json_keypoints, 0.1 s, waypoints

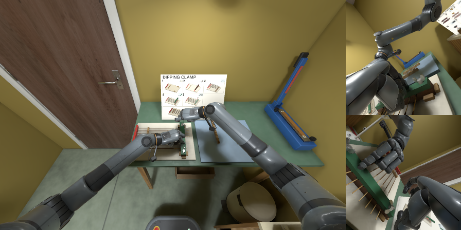R 640 -62 88, 42 26 -87, -5 96 26, 28, tips 17 15 108, 27 77 109, 6 44 75, -13 40 66. L 510 -52 52, 20 -58 -79, -26 75 -61, 0, tips 23 -44 81, 24 -49 125, 6 -44 75, -13 -40 67. Base. Head 0 46. Camera 156 0 649, 69 0 -73, 0 -100 0
{"right": {"points": [589.2, -93.2, 192.5, 640.8, -85.4, 81.7, 638.3, -38.7, 94.5], "thumb": [17.4, 15.4, 107.7], "index": [26.7, 77.1, 109.1], "middle": [5.6, 43.6, 74.8], "ring": [-13.1, 40.2, 66.5]}, "left": {"points": [486.5, 17.9, 147.4, 507.3, -44.2, 46.3, 512.5, -59.2, 58.6], "thumb": [23.2, -43.8, 80.7], "index": [23.7, -49.4, 124.5], "middle": [5.6, -43.8, 75.0], "ring": [-13.1, -40.1, 66.7]}, "base": [0.0, 0.0, 0.000], "head": [0.001, 0.798]}

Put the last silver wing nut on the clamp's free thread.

{"right": {"points": [573.5, -101.8, 176.0, 640.9, -85.5, 75.0, 637.7, -40.0, 91.9], "thumb": [17.5, 15.2, 107.6], "index": [26.4, 77.2, 109.0], "middle": [5.6, 43.8, 75.4], "ring": [-13.1, 40.2, 66.6]}, "left": {"points": [486.7, 17.8, 146.9, 507.6, -44.3, 45.8, 512.8, -59.3, 58.0], "thumb": [23.5, -43.9, 80.4], "index": [23.7, -53.3, 125.5], "middle": [5.6, -44.0, 75.0], "ring": [-13.1, -40.1, 66.6]}, "base": [-0.9, -0.2, 0.000], "head": [0.005, 0.799]}
